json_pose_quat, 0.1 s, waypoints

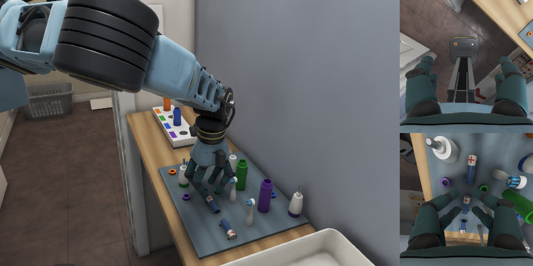R 292 -482 51, 0 2 -100, 89 -46 -1, 22, tips 19 -19 131, 19 19 131, -19 19 131, -19 -19 131. L 283 -35 278, 0 0 -100, 0 -100 0, 112, tips 19 66 131, 19 -66 131, -19 -66 131, -19 66 131. Base. Camera -175 -763 494, 73 48 -48, 56 -83 2
{"right": {"position": [0.292, -0.482, 0.051], "rotation": [0.006, -0.854, -0.520, -0.005], "gripper": 0.022, "thumb": [0.019, -0.019, 0.131], "index": [0.019, 0.019, 0.131], "middle": [-0.019, 0.019, 0.131], "ring": [-0.019, -0.019, 0.131]}, "left": {"position": [0.283, -0.035, 0.278], "rotation": [0.001, -1.000, 0.000, 0.001], "gripper": 0.112, "thumb": [0.019, 0.066, 0.131], "index": [0.019, -0.066, 0.131], "middle": [-0.019, -0.066, 0.131], "ring": [-0.019, 0.066, 0.131]}, "base": [0.000, 0.000, 0.000]}

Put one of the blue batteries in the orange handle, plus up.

{"right": {"position": [0.292, -0.483, 0.025], "gripper": 0.021, "thumb": [0.019, -0.019, 0.132]}, "base": [0.000, 0.000, 0.001]}
